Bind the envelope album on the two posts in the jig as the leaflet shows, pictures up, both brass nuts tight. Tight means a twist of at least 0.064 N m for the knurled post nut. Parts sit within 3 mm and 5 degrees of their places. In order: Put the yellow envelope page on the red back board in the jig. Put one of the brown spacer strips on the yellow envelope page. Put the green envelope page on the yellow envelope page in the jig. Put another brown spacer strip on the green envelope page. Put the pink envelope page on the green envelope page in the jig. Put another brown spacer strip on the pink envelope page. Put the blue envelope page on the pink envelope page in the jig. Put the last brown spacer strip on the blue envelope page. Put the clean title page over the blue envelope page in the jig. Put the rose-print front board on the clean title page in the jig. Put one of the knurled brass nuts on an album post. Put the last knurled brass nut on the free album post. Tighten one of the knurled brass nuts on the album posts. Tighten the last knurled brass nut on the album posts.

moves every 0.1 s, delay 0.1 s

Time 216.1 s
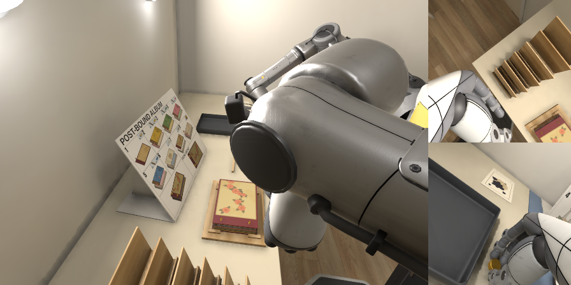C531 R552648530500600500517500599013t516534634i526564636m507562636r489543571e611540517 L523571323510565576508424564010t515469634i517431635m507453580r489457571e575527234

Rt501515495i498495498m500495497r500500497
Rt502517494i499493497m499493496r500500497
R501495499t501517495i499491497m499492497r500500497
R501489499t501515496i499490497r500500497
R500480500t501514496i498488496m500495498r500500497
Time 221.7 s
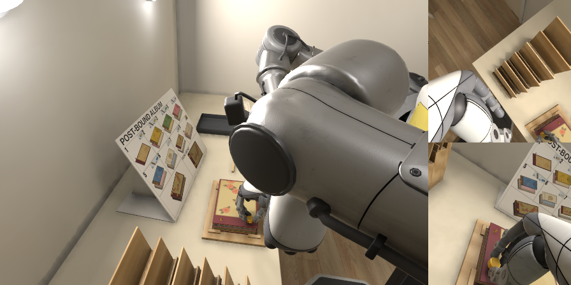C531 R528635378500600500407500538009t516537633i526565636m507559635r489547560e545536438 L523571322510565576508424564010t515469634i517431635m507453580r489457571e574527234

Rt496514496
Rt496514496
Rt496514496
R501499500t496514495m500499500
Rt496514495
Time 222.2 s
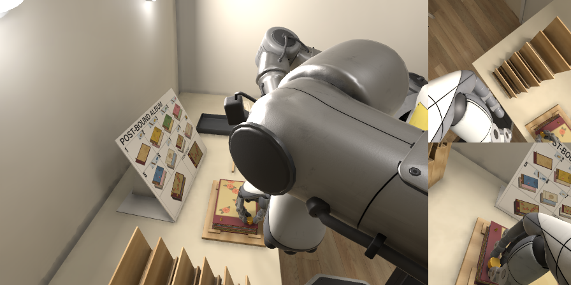C531 R529637378500600500407500538009t516537634i526565636m507559635r489547560e544536438 L523571322510565576508424564010t515469634i517431635m507453580r489457571e574527234

Rt496514495
Rt497510497i498490497
R501500500t499503499i499497499m500499500
Rt500499500i500501500m500501500
hold
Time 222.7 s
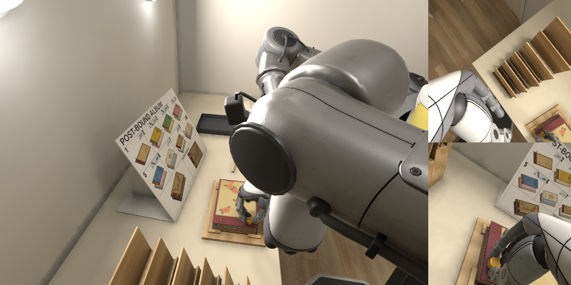C531 R529637378500600500407500538009t516537634i526565636m507559635r489547560e544536438 L523571322510565576508424564010t515469634i517431635m507453580r489457571e575527234

Ri500501500m500502500
Rt500499500
Rt500497500i500503500m500504500
Rt499494500i500505499m500509500r500499503
Rm501513500r500499506
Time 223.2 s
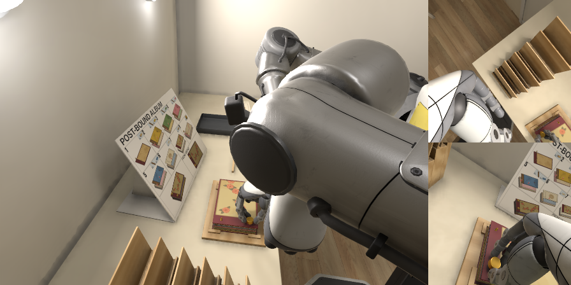C531 R529637378500600500407500538014t516535634i526568636m506561635r489547560e544536438 L523571322510565576508424564010t515469634i517431635m507453580r489457571e575527234

Rt500498500i500501500m501511500r500499506
R501497501m500503500r500499506
R501488501m500498500r500498505
R501479504t500497500i500502500m500500501
R498476519500499500500i500503500m500502500r500499502
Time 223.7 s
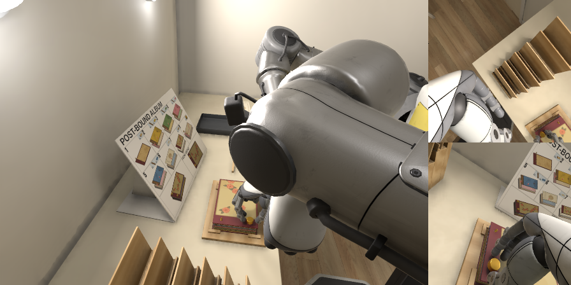C531 R528635378500600500407500538025t515531634i526571636m507572635r489545569e545535439 L523571322510565576508424564010t515469634i517431635m507453580r489457571e575527234

R494478536500498500500m500502500
R491484548500498500500
R490489552500498500500
R490491552500498500500
R491491552500498500500e529492549
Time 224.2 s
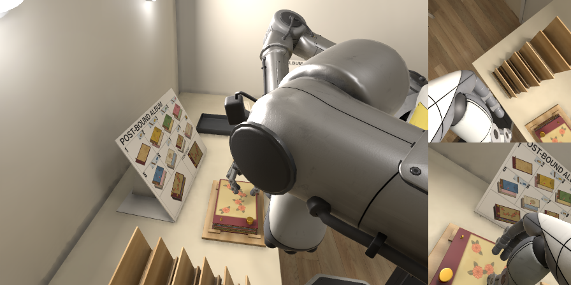C531 R524625397500600500406500535030t515528634i526574636m507574635r489544571e554526460 L523571322510565576508424564010t515469634i517431635m507453580r489457571e574527234

R491492552500497500500e532493546
R490492553500497500500e533497543
R490494553500498500500e534499542
R490495554500498500500e534502538
R490497553500498501500e534503534
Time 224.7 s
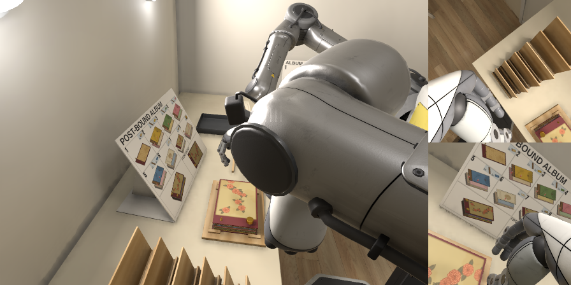C531 R518621425500600500405500530030t515528634i526574636m507574635r489544571e571523486 L523571322510565576508424564010t515469634i517431635m507453580r489457571e575527234

R490498552500498501500
R490499552500498500500
R490500553500498500500
R490501554500498501500
R490503553500498501500e522507515
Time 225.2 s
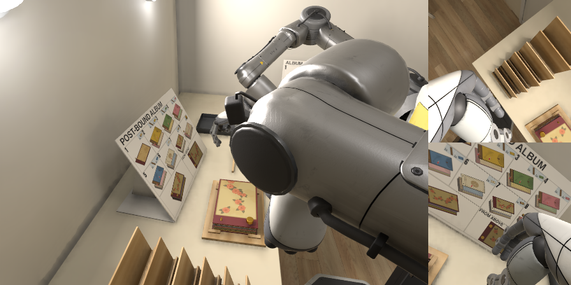C531 R512620454500600500403501525030t515528634i526574636m507574635r489544571e590526502 L523571322510565576508424564010t515469634i517431635m507453580r489457571e575527234

R490503552500497501500
R490504552
R491504552500498500500
R491503549500498500500
R493503539500498501500
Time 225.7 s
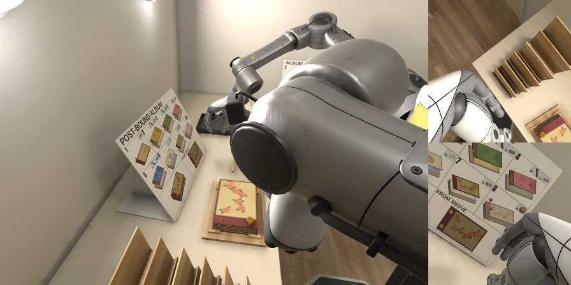C531 R506623483501600500402501521030t515527634i526574636m507574635r489544571e600531510 L523571322510565576508424564010t515469634i517431635m507453580r489457571e575527234

R496502526
R498500513
hold
R501499499
hold
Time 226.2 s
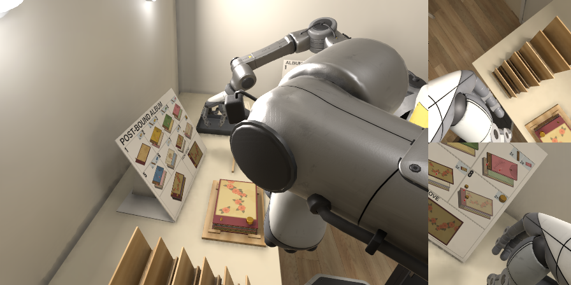C531 R503624496500600499402500519030t515527634i526574636m507574635r489544571e603535512 L523571323510565576508424564010t515469634i517431635m507453580r489457571e575527234

hold
B504493500
B512482500
B520471500
B526461500
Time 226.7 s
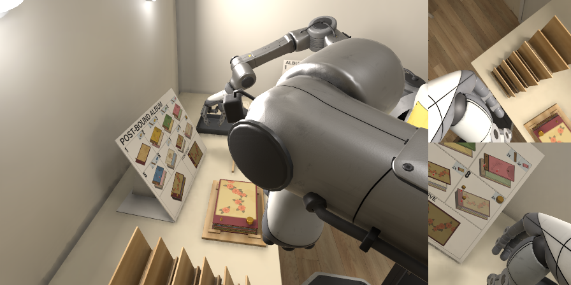C531 R502623498499600500402499519030t515527634i526574636m507574635r489544571e601535516 L522571325510564576509423564010t515469634i517431635m507453580r489457571e573527238

B530454500
B531452500
B531454500
B528458500
B522466500
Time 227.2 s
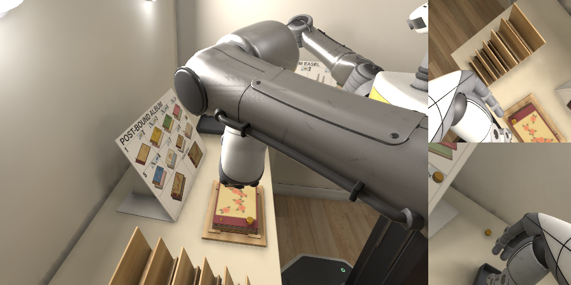C531 R489624526500600499402500519030t515527634i526574636m507574635r489544571e589535542 L509571353510565575508424564010t515469634i517431635m507453580r489457571e561527264

B515477500
B507489500
hold
hold
hold
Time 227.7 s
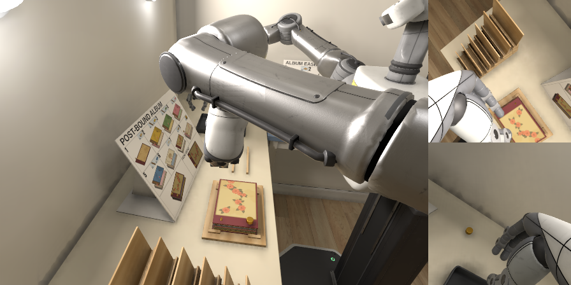C531 R484624538500600499402500519030t515527634i526574636m507574635r489544571e584535554 L504571364510565575508424564010t515469634i517431635m507453580r489457571e556527275

hold
hold
hold
hold
hold
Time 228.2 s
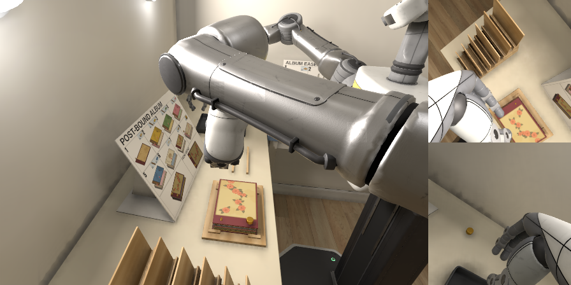C531 R484624538500600499402500519030t515527634i526574636m507574635r489544571e584535554 L504571364510565576508424564010t515469634i517431635m507453580r489457571e556527276

hold
R493500498i500498500m500499500
R485501495t501504500i500496500m500496500
R474502492i500497499m500498499
R466503489t500500501i500498500m500499500
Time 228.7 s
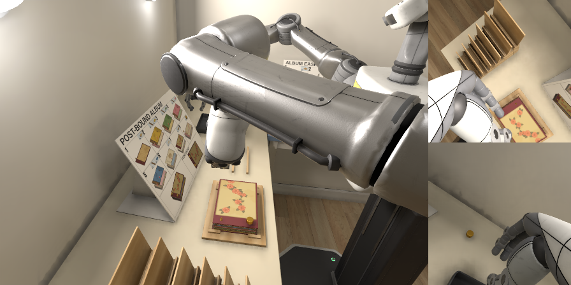C531 R482624537500600499402500519029t515528634i526573636m507573635r489544571e581536553 L504571364510565576508424564010t515469634i517431635m507453580r489457571e556527276

R462507488t500501500m500499500
R462512488i500499500m500499500
R466515486501500501500t500501500i499500500m500501500
R472516484t500498500i500502500m500502500
R483512484t499497500i500504500m500503500
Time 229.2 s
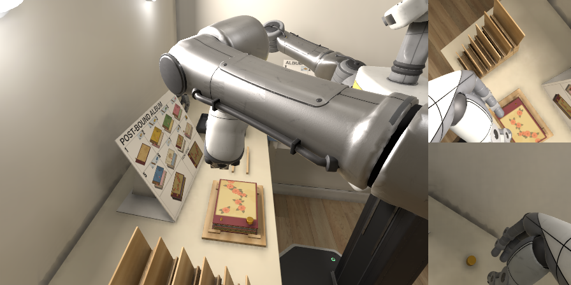C531 R461630530501600499402501519023t515531634i526570635m507571635r489544571e562543544 L504571364510565576508424564010t515469634i517431635m507453580r489457571e556527276

R493507486e485501488
R499503492e491501493
Re496502497
hold
hold
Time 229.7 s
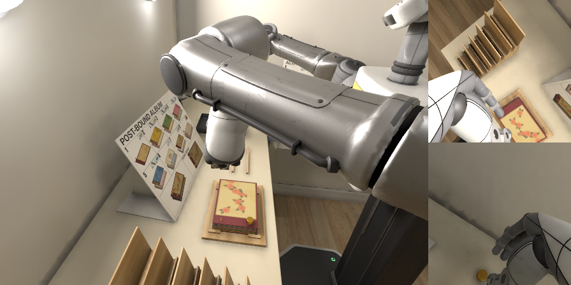C531 R456634524500600500402500519030t515528634i526573635m507574635r489544571e556545540 L504571364510565576508424564010t515469634i517431635m507453580r489457571e556527275

R501507499
R502516499
R502521500
R501521501
R502517501500500500500
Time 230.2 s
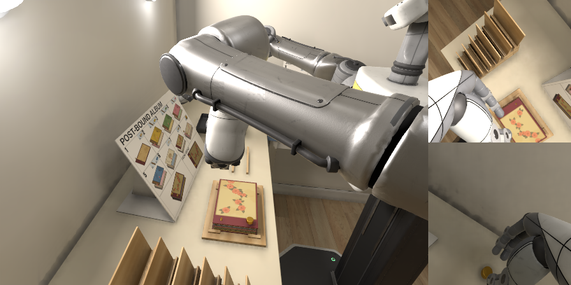C531 R456640524500600500402500519030t515528634i526574635m507574635r489544571e554548539 L504571364510565576508424564010t515469634i517431635m507453580r489457571e556527276

R502511500
R502509499
R501508499
hold
hold
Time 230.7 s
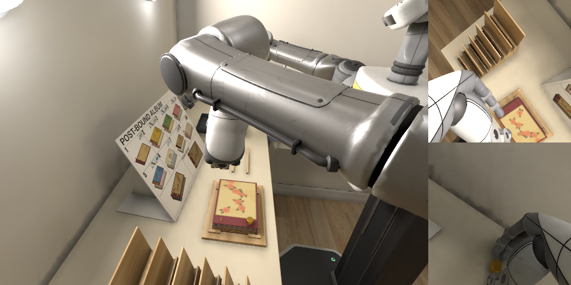C531 R456648524500600500402500519030t515528634i526574635m507574635r489544571e553552538 L504571364510565576508424564010t515469634i517431635m507453580r489457571e556527276

Rt500502500i500499500m500499500
Rt501505500i500495500m500496500
hold
Rt501504500i500495500m500496500
Rt501503500i500495500m500496500
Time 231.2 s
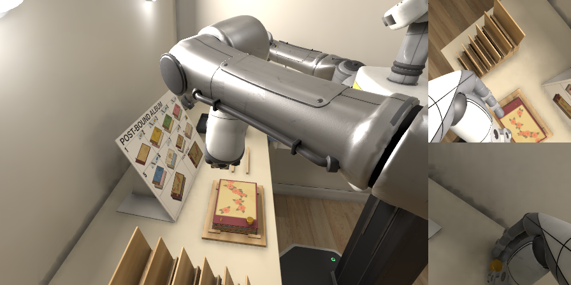C531 R456648524500600500402500519021t516532634i526569635m507570635r489544571e553552538 L504571364510565576508424564010t515469634i517431635m507453580r489457571e556527276

Rt501503500i500495500m500496500
Rt501503500i500495500m500496500
Rt501504500i500495500m500496500
Rt500499500i500495500m500501500
Rt500503499i500498499m500499499
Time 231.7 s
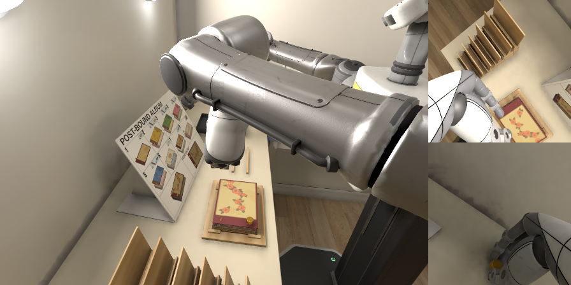C531 R456648524500600500402500519014t516535634i526563636m507566635r489544571e553552538 L504571364510565576508424564010t515469634i517431635m507453580r489457571e556527276

Rt501510497i499497498m500496498r500500498
Rt501514496i499496498m500494498r500500497
Rt501511497i499496499m500495499r500500497
R501495500t501511497i499495498m499494498r500500497
R501489500t501510497r500500497
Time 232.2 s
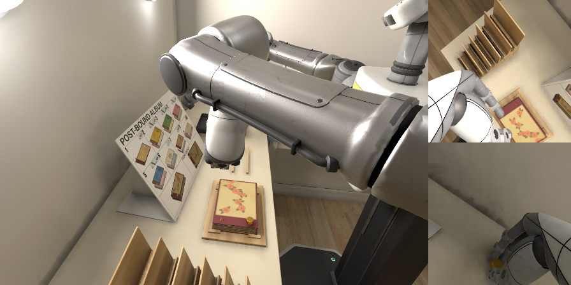C531 R456648524500600500402500519011t516537634i526562635m507566635r489544568e553552538 L504571364510565576508424564010t515469634i517431635m507453580r489457571e556527276

R502480500t501510497r500500497
R502474499t501510497r500501497
R501473499t500510497r500501497
R501476500t500510497r500501497
R501486499t500510497r500501497
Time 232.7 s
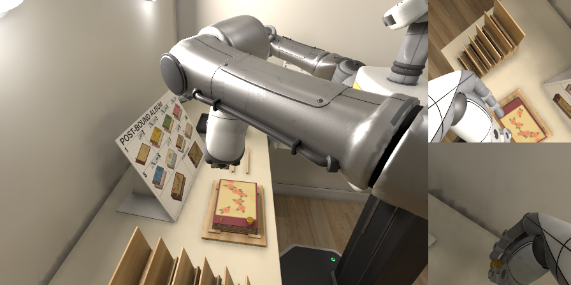C531 R456638524500600500402500519011t516537634i526562635m506565635r489544564e555547540 L504571364510565576508424564010t515469634i517431635m507453580r489457571e556527276

R501495499t500510497
Rt500510497r500501499
Rt500510497r500501499
R503499500t500510497
R510496501t500510497
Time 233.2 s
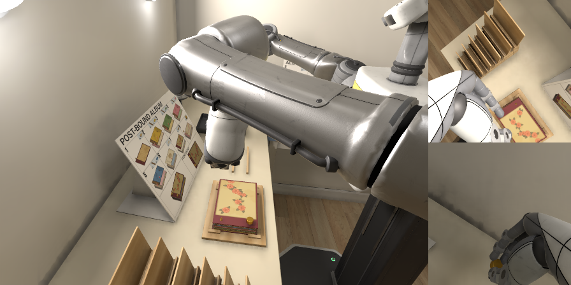C531 R456634524500600500402500519011t516537634i526562635m506565635r489546560e556545540 L504571364510565576508424564010t515469634i517431635m507453580r489457571e556527276

R519491501t500510497e510488505
R532486502t500510497e520481510
R541482501t500511497m500494497e528479514
R546482498t500513496i498494499m500493497e532479514
R547483493500501499500t500515495i498494498m500492496
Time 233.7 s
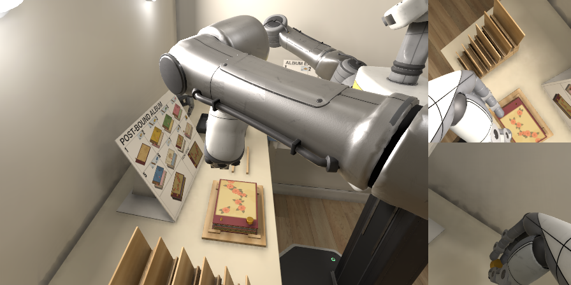C531 R468629525499600500402499519011t516537634i526562635m506565635r489546560e566537545 L504571364510565576508424564010t515469634i517431635m507453580r489457571e556527275

R544487483500503498500t500515495i498493498
R540490474500504498500t500515495
R534494465500505499500t500515495
R530497460500506499500t500515495
R527499457500506499500t500515495
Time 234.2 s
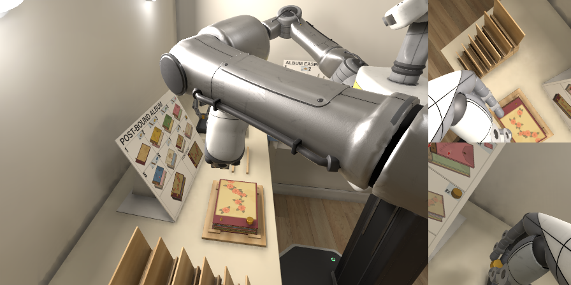C531 R491623515499600500403499525010t516537634i525562635m506565634r489546560e579528549 L504571364510565576508424564010t515469634i517431635m507453580r489457571e556527276

R526499457500506499500t500515495
R526499457500506499500t500515495e477492484
R525499460500506499500t499515495
R519499469500505499500t499515495
R513500479500503499500t499515495
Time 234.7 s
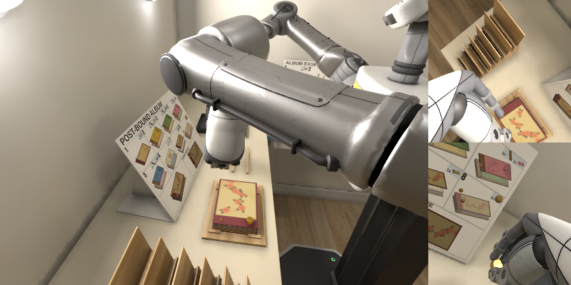C531 R506622490499600500407499537010t516537634i525561635m506565634r489546560e571524543 L504571364510565576508424564010t515469634i517431635m507453580r489457571e556527276

R507500489t499515495
Rt499515495
R502500500500500499500t499515495
Rt499515495m500493497
Rt499515495
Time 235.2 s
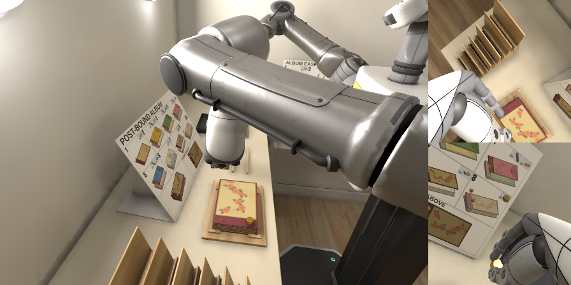C531 R508623486500600500408500539010t516537634i525561635m506565634r489546560e567524540 L504571364510565576508424564010t515469634i517431635m507453580r489457571e556527276

Rt499515495 B496507500
Rt498515495 B488518500
Rt498515495 B480529500
Rt498515495 B473538500
Rt498515495 B469545500
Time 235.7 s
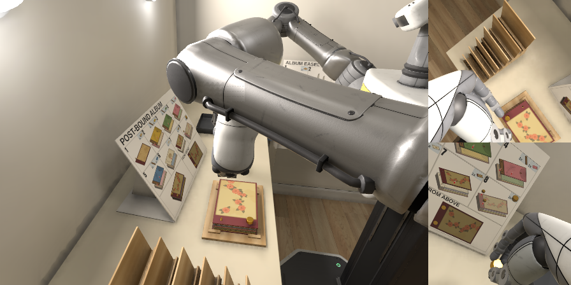C531 R513623477501600499408501538010t516537634i525562635m506565634r489546560e571524533 L509571355510565575508424564010t515469634i517431635m507453580r489457571e560527268

Rt498515495 B467548500
Rt498515495 B469546500
Rt498515495 B472541500
Rt498515495 B477533500
Rt498515495 B485522500
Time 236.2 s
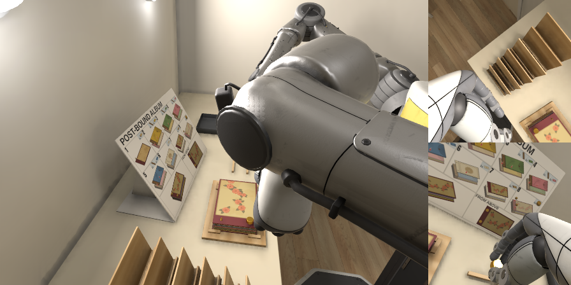C531 R526622449501600500408500539010t516537634i525562635m506565634r489546560e583524506 L521571327510564576508423564010t515469634i517431635m507453580r489457571e572527241

Rt498515495 B493510500
Rt497515495
Rt497515495
Rt497515495
Rt497515495
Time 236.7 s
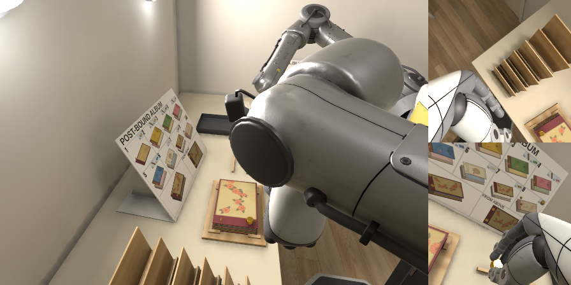C531 R527623447501600500408501539010t516537634i525562635m506565634r489546560e587524500 L523571324510565575508424564010t515469634i517431635m507453580r489457571e575527235

Rt497515495
Rt497515495
Rt497515495
Rt497515495
Rt497515495
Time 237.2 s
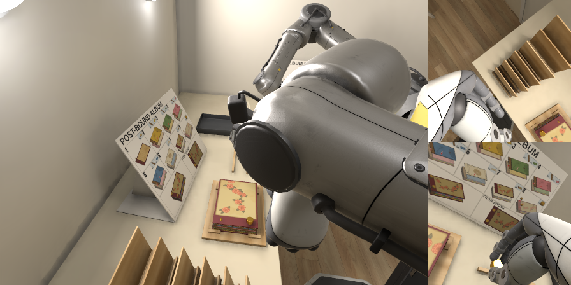C531 R528623446501600500408501538010t516537634i525562635m506565634r489546560e587524500 L523571323510565576508424564010t515469634i517431635m507453580r489457571e575527235

R501499499t497515495
R499498491t496515495
R496496481t496515495
R491494469t496515495
R487493458t496515495
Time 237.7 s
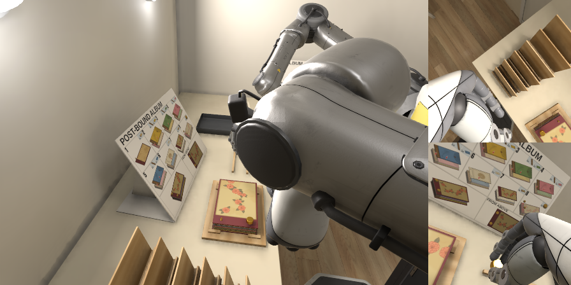C531 R526622440501600500408501539010t516537634i525561635m506565634r489546560e583523497 L524571323510565576508424564010t515469634i517431635m507453580r489457571e575527235

R487494452t496515495e463495461
R487495450t496515495
R486497451t496515495
R486500452t496515495
R487504452t496515495
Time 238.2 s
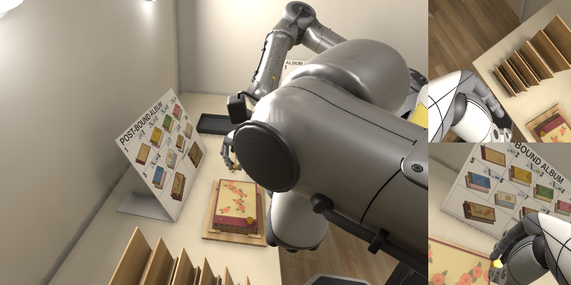C531 R518620414501600500408501539010t516537634i525561635m506565634r489546560e565522476 L524571323510565576508424564010t515469634i517431635m507453580r489457571e575527235

R487507452t496515495
R487509453t496514495
R487511454t495514495e479513455
R489510460t495515495
R491508468t495515495
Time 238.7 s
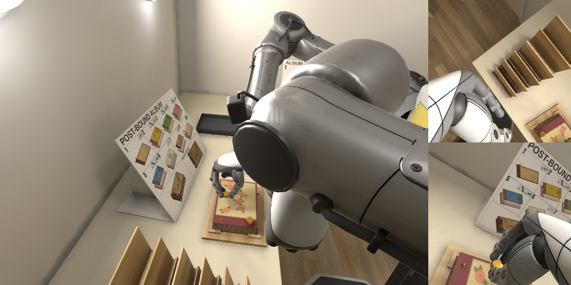C531 R511625387501600501408501539010t516537634i525561635m506565634r489546560e551528452 L523571323510565576508424564010t515469634i517431635m507453580r489457571e575527235

R495507481t495515495
R499507493t495514495
R501504499t495514495
Rt495515495
R501499501500500501500t495515495
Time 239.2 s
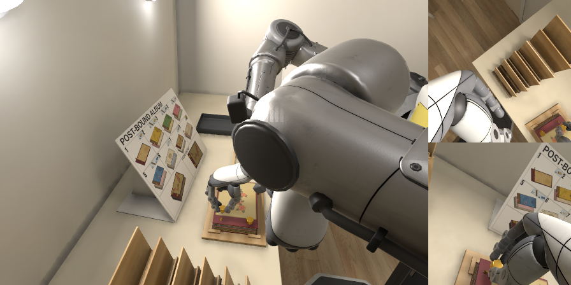C531 R508628379501600500408501539010t516537634i525561635m506565634r489546560e547532442 L524571323510565576508424564010t515469634i517431635m507453580r489457571e575527235

Rt495515495
R501500501t495514495
R501505501t494514495
R500511501t494514495
R500513501t494515495
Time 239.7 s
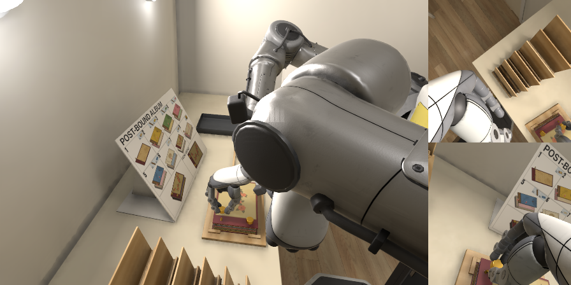C531 R508630379500600500408500539010t516537634i525561635m506565634r489546560e547533442 L524571323510565576508424564010t515469634i517431635m507453580r489457571e575527235

R501512501t495510497i500496498m500495498
R501508501t495510497
R501505501t495510497
R501503501t495510497
R501503500t495510497
